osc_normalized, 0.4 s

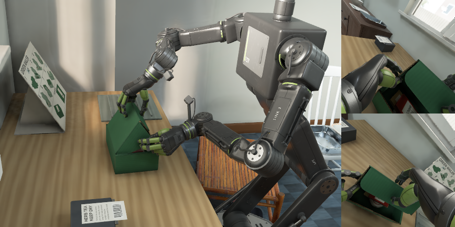R 516 -24 174, 4 0 -100, 100 8 4, 43, tips 15 17 124, 24 74 125, 6 75 125, -10 40 66, -22 39 60. L 496 86 117, 85 -39 -35, -42 -91 -1, 1, tips 14 -38 124, 24 -55 126, 6 -54 125, -10 -43 56, -22 -41 51. Base. Camera 699 1161 739, -24 -87 -42, -97 23 7

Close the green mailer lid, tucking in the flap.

[0.000, 0.000, 0.000, 0.000, 0.000, 0.000, 0.48, 0.000, 0.027, -0.005, 0.000, -0.014, -0.003, 0.000, -0.023, -0.003, 0.000, 0.000, -0.019, 0.002, 0.006, -0.013, -0.003, -0.001, 0.016, 0.000, 0.000, 0.000, 0.83, -0.013, 0.115, 0.032, 0.015, -0.094, 0.029, 0.005, -0.060, 0.013, 0.000, 0.000, 0.000, 0.000, 0.000, 0.000, 0.000, 0.000, 0.000]
